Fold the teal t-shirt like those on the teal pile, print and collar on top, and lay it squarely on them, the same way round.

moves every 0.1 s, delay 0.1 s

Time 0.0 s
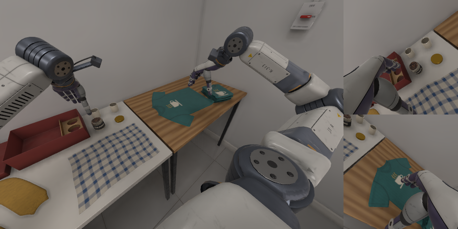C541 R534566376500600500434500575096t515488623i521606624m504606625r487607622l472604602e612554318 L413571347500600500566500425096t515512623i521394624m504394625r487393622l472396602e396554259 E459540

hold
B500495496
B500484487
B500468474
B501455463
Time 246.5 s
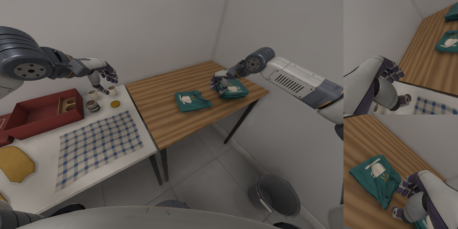C549 R561594376498600503451496587034t515523624i521571625m504571625r487572622l472573609e623559289 L443566345507597525471526408042t515482624i521425626m504425625r488425621l472423609e365555270 E504548

R522500490500504500500 B500500519
R523500490500504500500 B500500520
R524500489500504500500 B500500521
R524500489500505500500 B500500521
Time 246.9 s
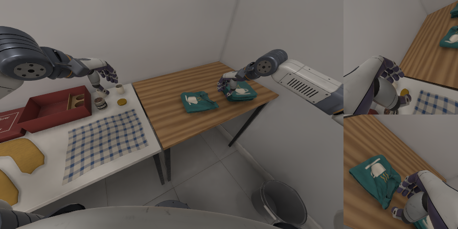C549 R569594372498600503456496590034t515523624i521571625m504571625r487572622l472573609e628559282 L443566345507597525471526408042t515482624i521425626m504425625r488425621l472423609e365555270 E504548

R524500488500505500500 B500500521
R525500487500505500500 B500500522
R525500486500505500500 B500500523
R525500485499505500500 B500500523
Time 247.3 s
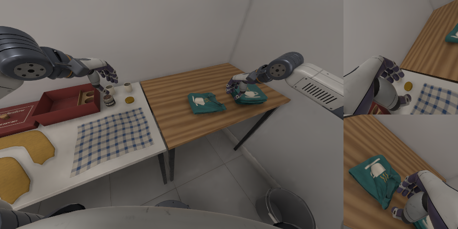C549 R579594368498600504462496592034t515523624i521571625m504571625r487572622l472573609e633560274 L443566345507597525471526408042t515482624i521425626m504425625r488425621l472423609e365555270 E504548

R525500485499505500500e511496477 B500500524
R526500484500505500500e510494477 B500500524
R526500484500505500500 B500500524
R526500483500505500500 B500500524
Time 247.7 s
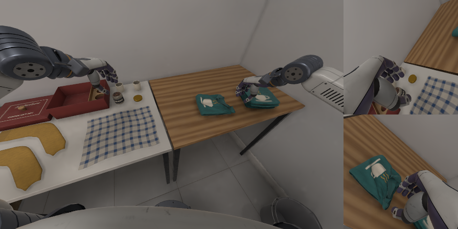C549 R589594362499600503468496595034t515523624i521571625m504571625r487572622l472573609e637558265 L443566345507597525471526408042t515482624i521425626m504425625r488425621l472423609e365555270 E504548

R526500482500505500500 B500500525
R526500481500505500500 B500500525
R526500481500506500500 B500500525
R525500481500506500500 B500500525
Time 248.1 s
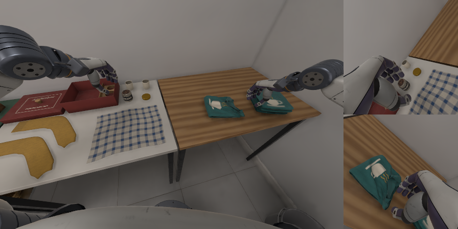C549 R600594355499600504475496597034t515523624i521571625m504571625r487572622l472573609e640557255 L443566345507597525471526408042t515482624i521425626m504425625r488425621l472423609e365555270 E504548

R524500480500506500500 B500500526
R524500479500505500500 B500500526
R524500479499505500500 B500500525
R524500479499505500500 B500500525
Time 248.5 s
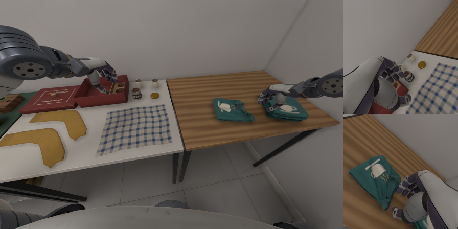C549 R610594347499600504483496598034t515523624i521571625m504571625r487572622l472573609e642557244 L443566345507597525471526408042t515482624i521425626m504425625r488425621l472423609e365555270 E504548

R523500478500506500500 B500500525
R522500478500506500500 B500500524
R522500478500505500500 B500500525
R521500478500505500500 B500500525
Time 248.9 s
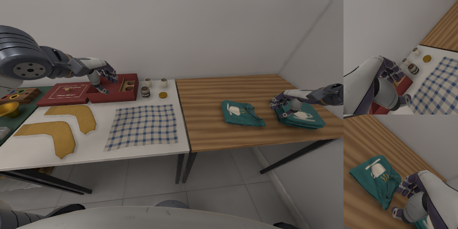C549 R619594338499600504491496600034t515523624i521571625m504571625r487572622l472573609e643555233 L443566345507597525471526408042t515482624i521425626m504425625r488425621l472423609e365555270 E504548

R521500478500505500500 B500500524
R520500477500505500500 B500500523
R520500477500505500500 B500500524
R518500477500505500500 B500500523
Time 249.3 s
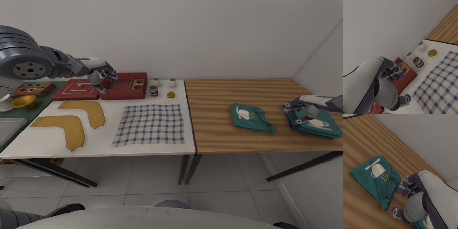C549 R627594329500600504497496600034t515523624i521571625m504571625r487572622l472573609e642554222 L443566345507597525471526408042t515482624i521425626m504425625r488425621l472423609e366555270 E504548

R517500478500505500500e495499477 B500500522
R517500478499505500500e495501478 B500500522
R517500478499505500500 B500500522
R515500479500505500500 B500500521
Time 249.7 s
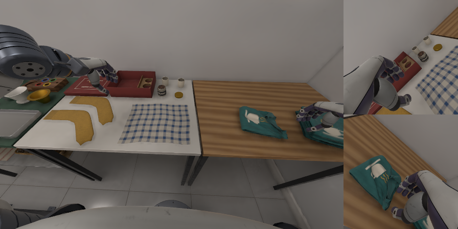C549 R634594320500600503504497600034t515523624i521571625m504571625r487572622l472573609e640553212 L443566345507597525471526408042t515482624i521425626m504425625r488425621l472423609e366555270 E504548

R514501479500504500500 B500500520
R514500479500504500500 B500500520
R514500480500504500500 B500500519
R513500480500504500500 B500500518
